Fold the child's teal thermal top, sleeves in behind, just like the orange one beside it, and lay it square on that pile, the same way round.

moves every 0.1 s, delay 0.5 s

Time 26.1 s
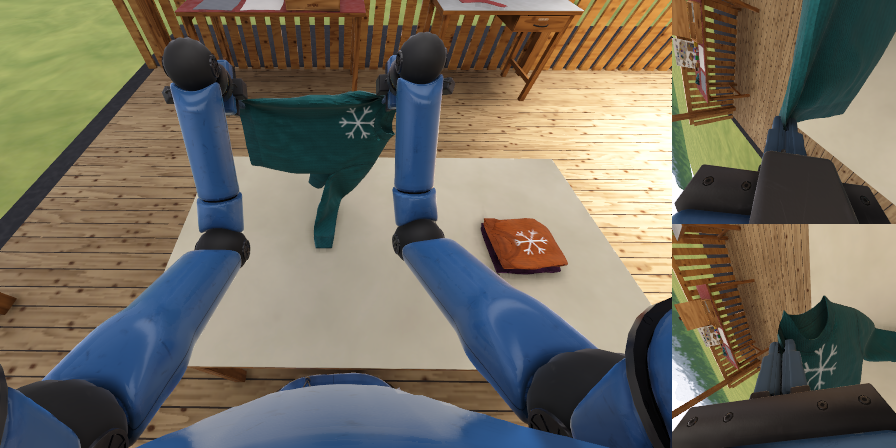C554 R532587411496567574504574433006e542613322 L441587406496567574504574433005e444613317 E497554

R500479517506500500500 L499479516505500500500
R499479518506500501500 L499479518506500500500
R499480519506500501500 L499480519506500500500
R499481520506500500500 L499481520506500500500
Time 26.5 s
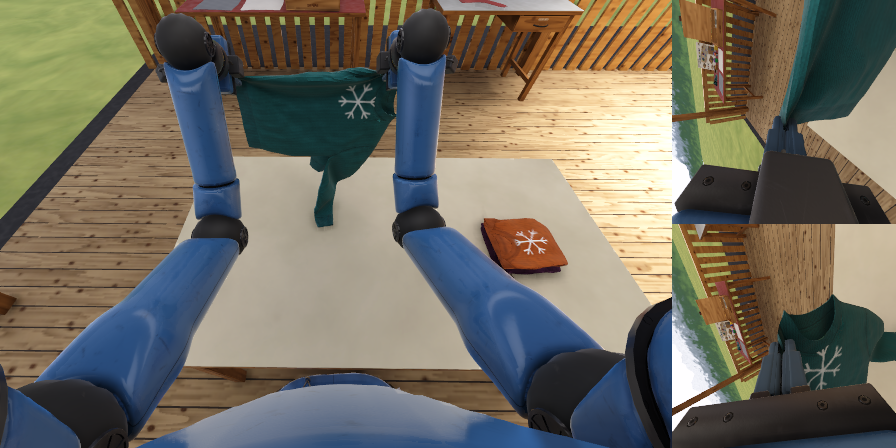C554 R531576417495560580504580441006e541607326 L441576412496560580504580440005e444608321 E497554

R498481521506500500500 L498481522506500501500
R498482522506500500500 L498482522506499501500
R499484520505500500500 L499485519505499500500
R500488516504500500500 L499488516504500500500
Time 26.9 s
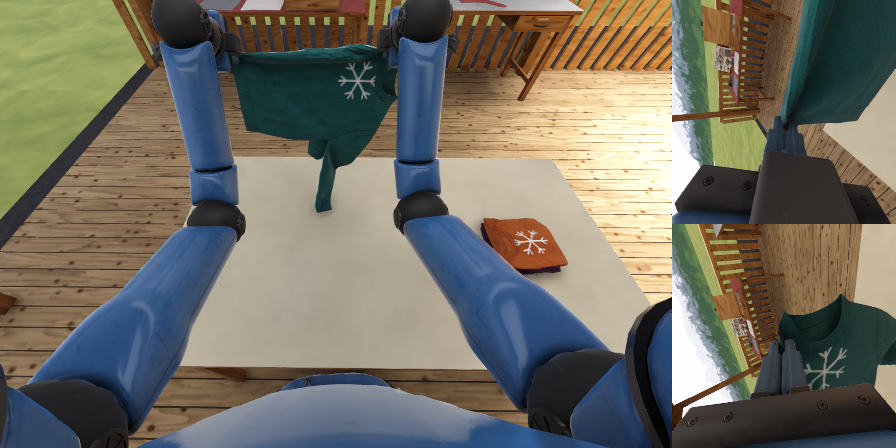C554 R531567425495553585503585448006e541601329 L440567420496553585503585447005e444601324 E497554

R500491511504500501500 L499490512504500500500
R499493508 L499494508503500500500
R499496504 L500496504
R500498500
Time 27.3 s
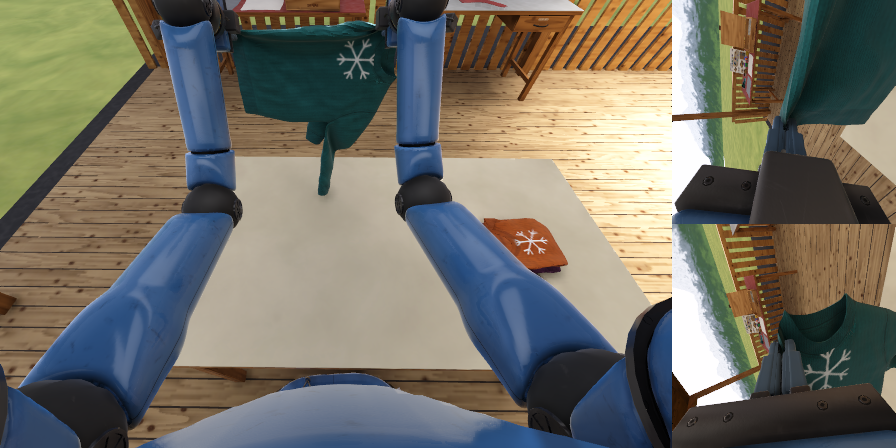C554 R530559435495545589503589455006e541593332 L439559430495546589503589454005e444594327 E497554

hold
hold
hold
hold
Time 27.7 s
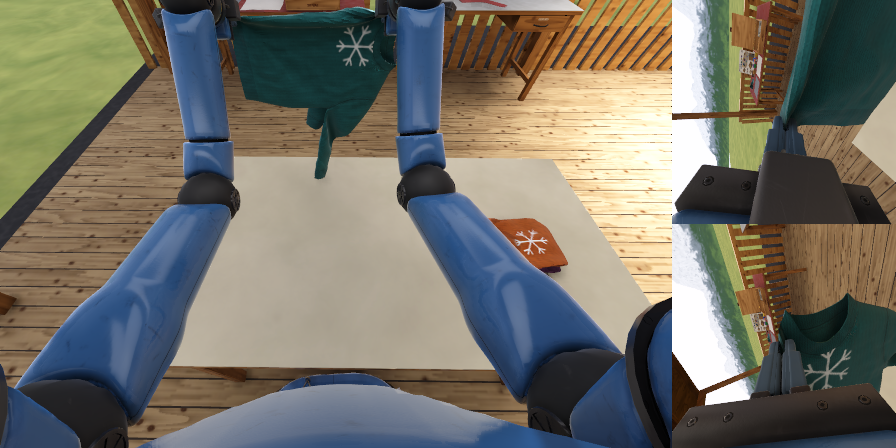C554 R530555441494541591503591459006e541589334 L439555436495542591503591458005e444590329 E497554

hold
hold
hold
hold
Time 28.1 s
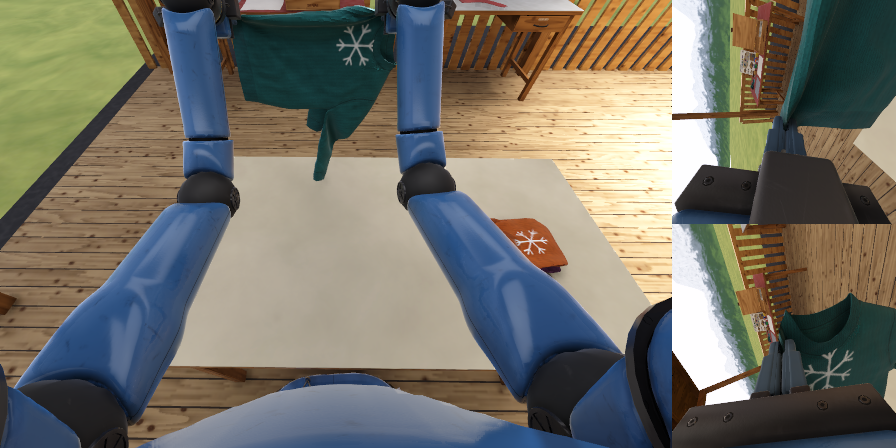C554 R530554441494541591503591459006e541589334 L439555436495542591503591458005e444589329 E497554

L500499499
hold
hold
hold
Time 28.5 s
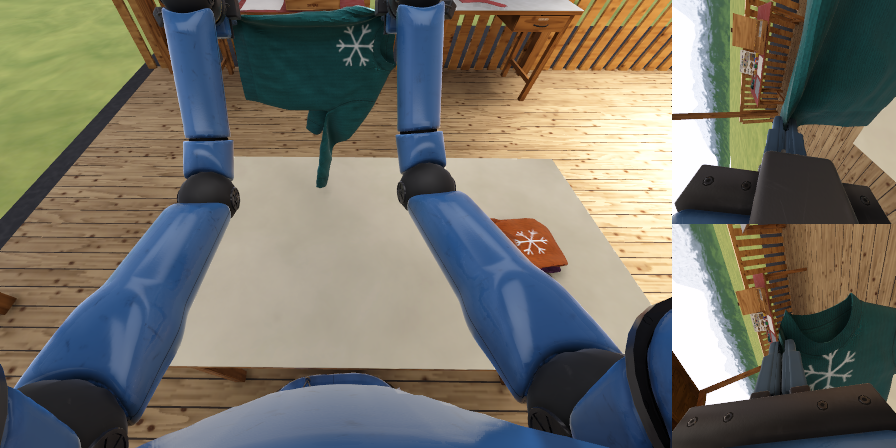C554 R530554441494541591503591459006e541589334 L439555436495542591503591458005e444590329 E497554

hold
hold
hold
hold
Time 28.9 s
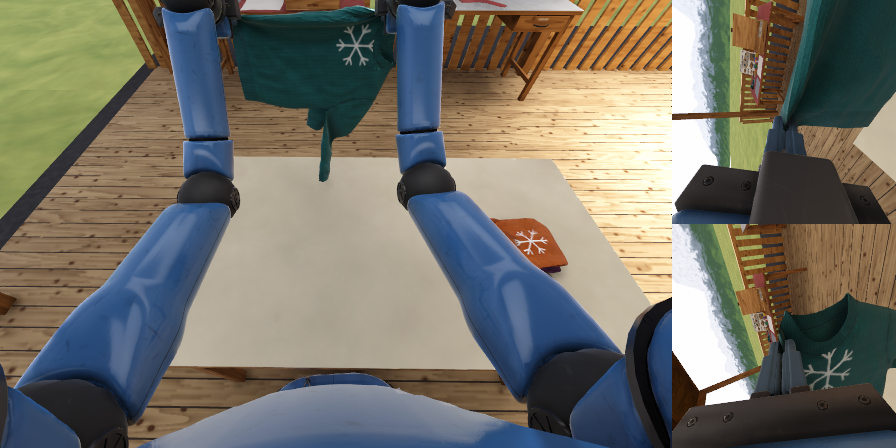C554 R530554441494541591503591459006e541589334 L439555436495542591503591458005e444590329 E497554

hold
hold
hold
hold
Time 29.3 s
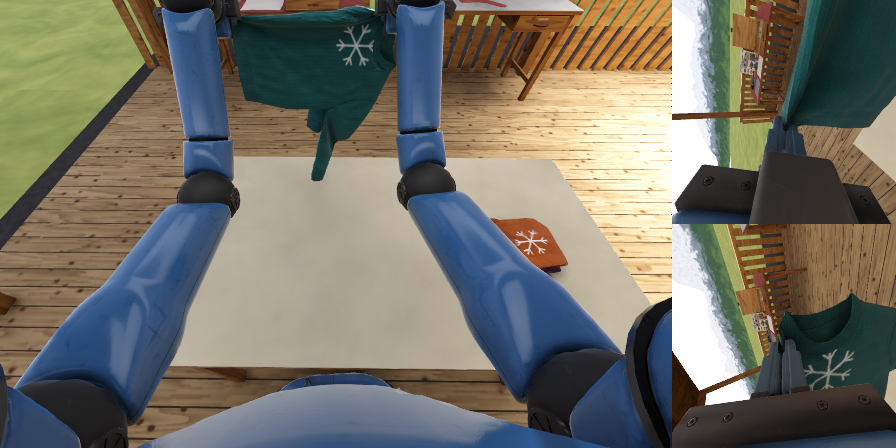C554 R530554441494541591503591459006e541589334 L439555436495542591503591458005e444590329 E497554

hold
hold
hold
hold
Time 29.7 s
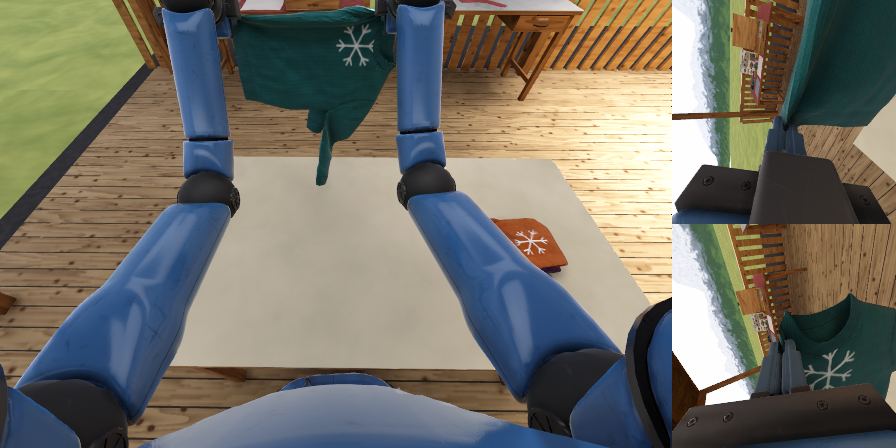C554 R530554441494541591503591459006e541589334 L439555436495542591503591458005e444590329 E497554

hold
hold
hold
hold
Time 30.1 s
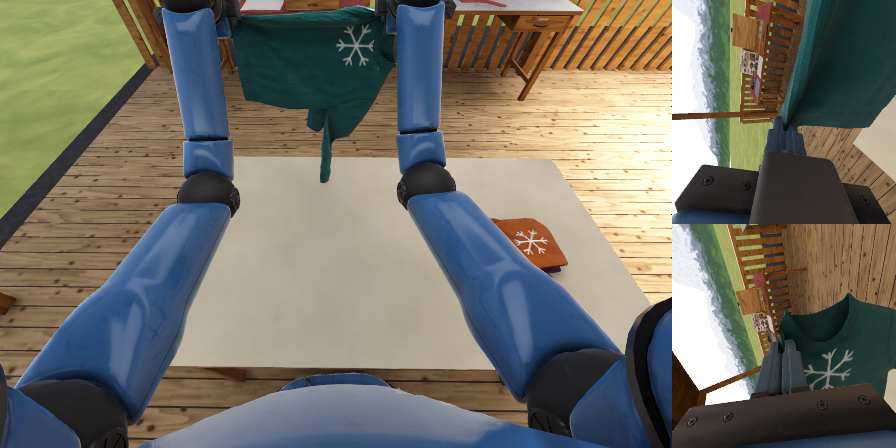C554 R530554441494541591503591459006e541589334 L439555436495542591503591458005e444590329 E497554

hold
hold
hold
hold
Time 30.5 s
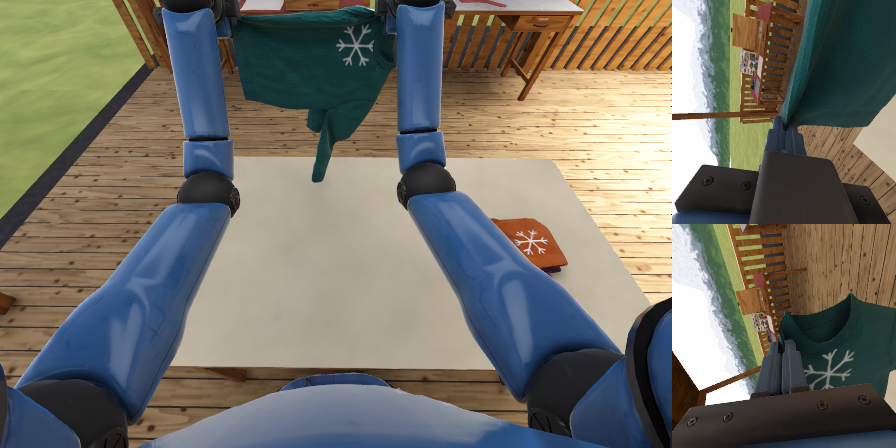C554 R530554441494541591503591459006e541589334 L439555436495542591503591458005e444590329 E497554

hold
hold
hold
hold
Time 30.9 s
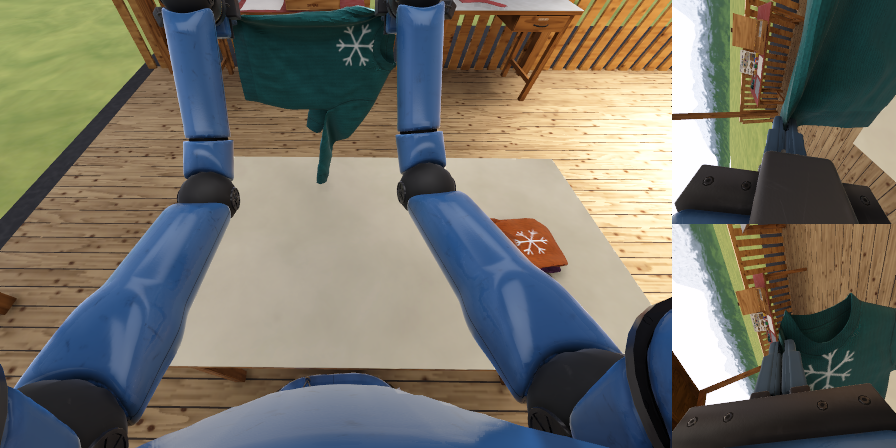C554 R530554441494541591503591459006e541589334 L439555436495542591503591458005e444590329 E497554

hold
hold
hold
hold
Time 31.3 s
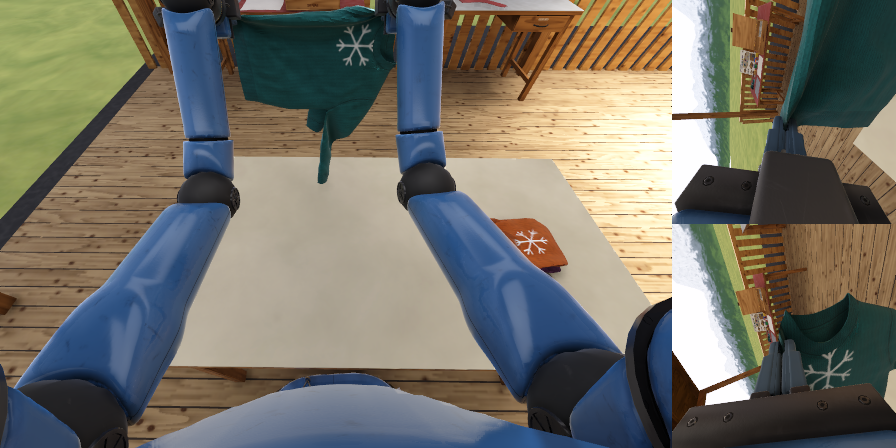C554 R530554441494541591503591459006e541589334 L439555436495542591503591458005e444590329 E497554

hold
hold
hold
hold
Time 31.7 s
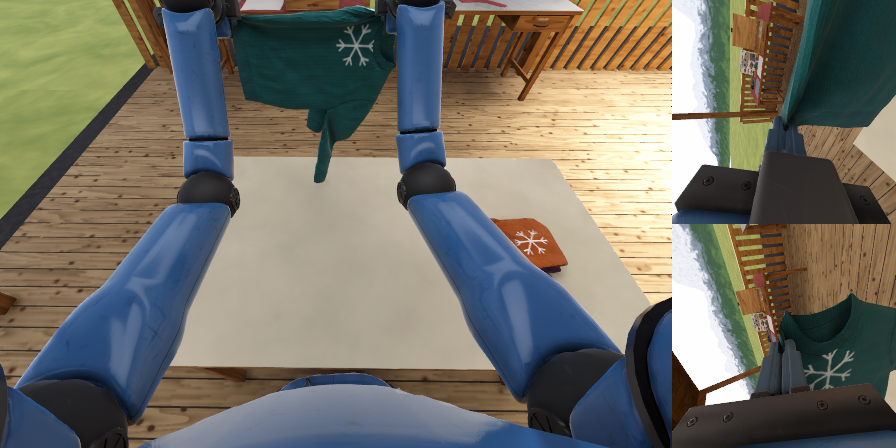C554 R530554441494541591503591459006e541589334 L439555436495542591503591458005e444590329 E497554

hold
R500501495 L500501494
R501504489500501500500 L501504489500500500500
R502507483499501500500 L501507483499500500500
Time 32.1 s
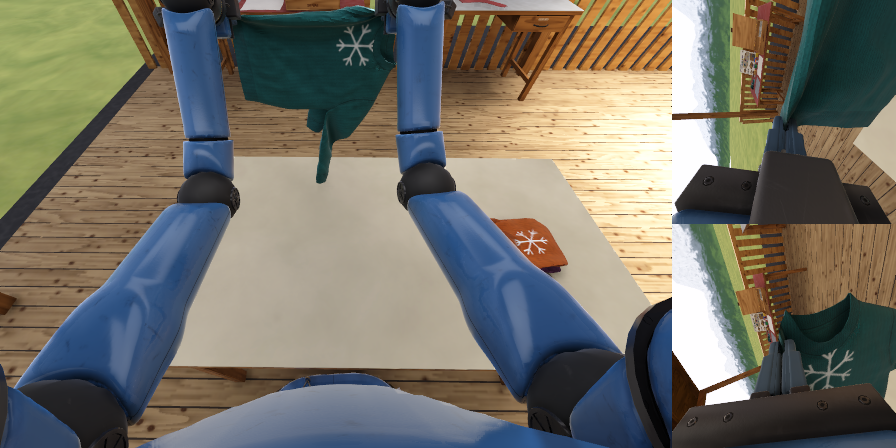C554 R530554441494541591503591459006e541589334 L439555436495542591503591458005e444590329 E497554

R502509479 L502508478
R502512476498500500500 L502510475499500500500
R502514474497500499500 L502513474498500500500
R502515474 L502514474497500500500
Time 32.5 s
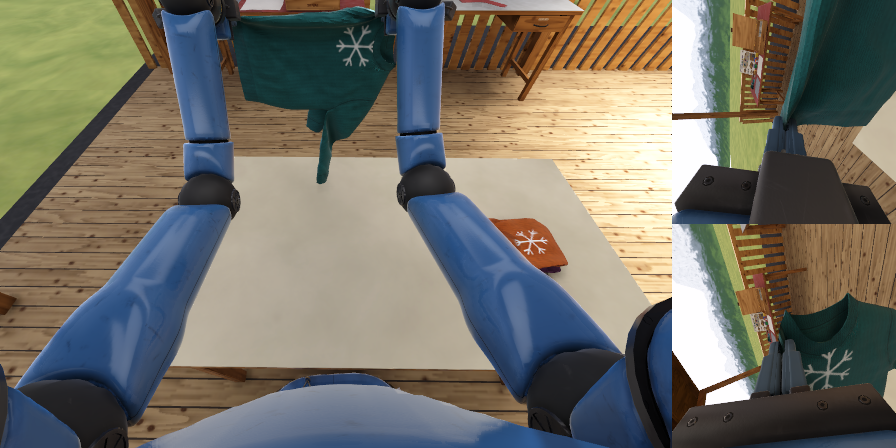C554 R530555440494541591503591459006e541589334 L439555434495542591503591458005e444590329 E497554

R502516475498500500500 L502515474
R502516476497500500500 L502516475498500500500
R502517477497500500500 L502517476498500500500
R502518477498500500500 L501517477497500500500
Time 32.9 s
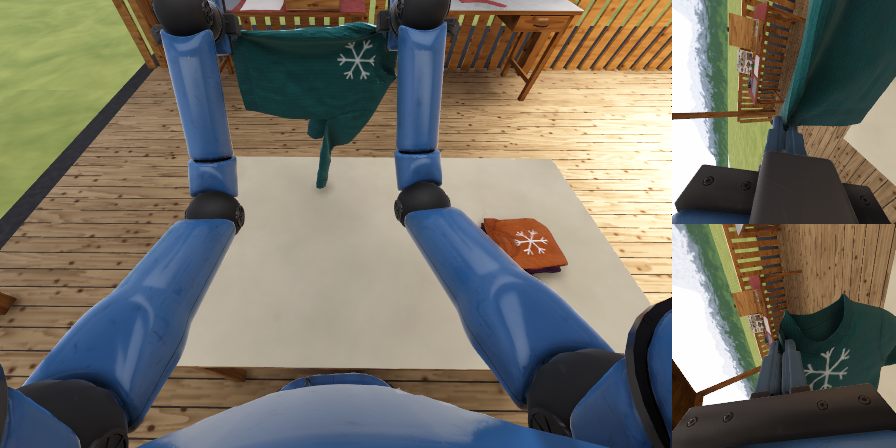C554 R531560430495543590503590457006e541597331 L440560425495543590503590457005e444598326 E497554

R502519478498500500500 L501518478497500500500
R502520479497501500500 L501519478498500500500
R501521479497501500500 L501521479498500500500
R501522479497500500500 L501522479497500500500
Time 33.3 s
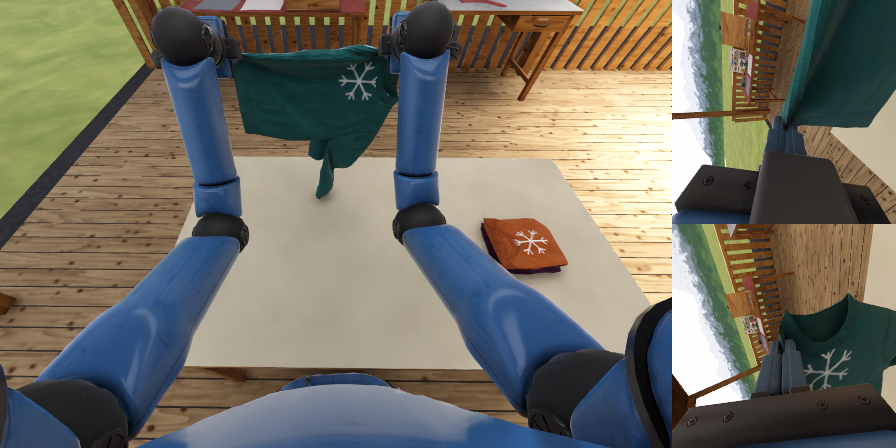C554 R532567419495547588503588453006e541606326 L441567413495546588503589454005e445607321 E497554

R501522480497500500500 L501522479497500500500
R501522480 L501523480497500500500
R501523480498500500500 L501523480497500500500
R501523480497500500500 L501523480498500500500
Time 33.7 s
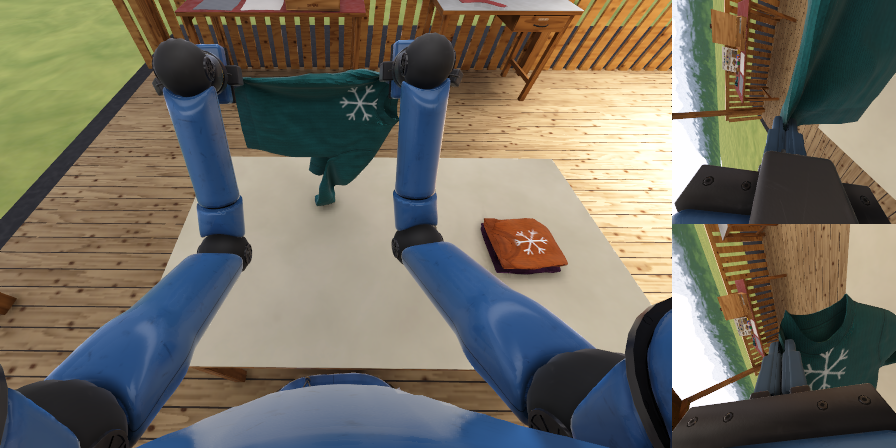C554 R532576410496550586503587450006e541615321 L442576404495550587503587451005e445616316 E497554

R501523480497500499500 L501523480498500500500
R501523480497500499500 L500523480497500500500
R501523480497500500500 L500523480497500500500
R502522480 L501523480498500500500
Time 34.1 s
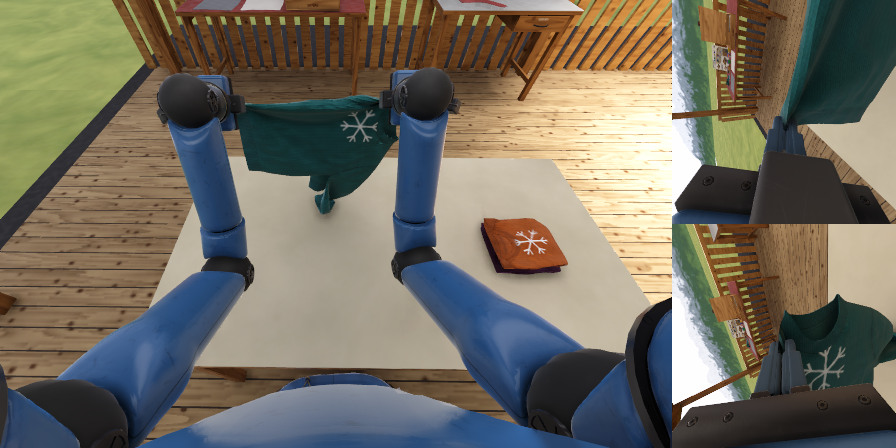C554 R533586401496553585503585447006e542624314 L442586395495554584503584447004e445624309 E497554

R502522480498500500500 L502523480498500500500
R502522480 L501522480498500500500
R501522480499500500500 L501522480
R501522481499500500500 L501522480499500500500
